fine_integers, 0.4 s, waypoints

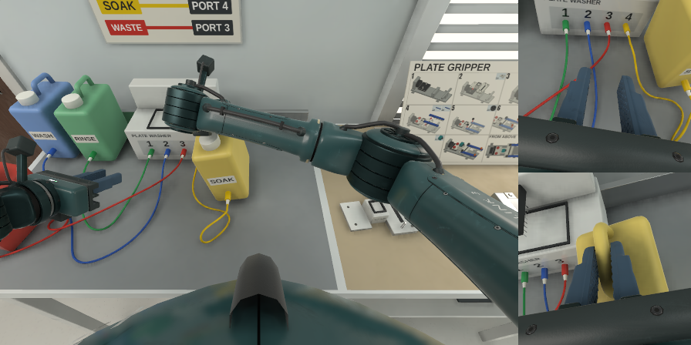R 607 114 230, 79 1 -61, 1 -100 0, 14. L 447 309 192, 81 -25 -53, -29 -96 2, 29. Base. Head 0 48. Camera 111 0 580, 67 0 -74, 0 -100 0
60710,11384,22953,-28167,-105,-13835,1398,44681,30915,19176,25889,-3619,14360,2853,0,0,0,-8,8377

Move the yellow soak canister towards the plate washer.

60379,11492,24319,-28146,-61,-13895,140,44506,30916,19300,25875,-3624,14396,2853,16,0,-2,-4,8376
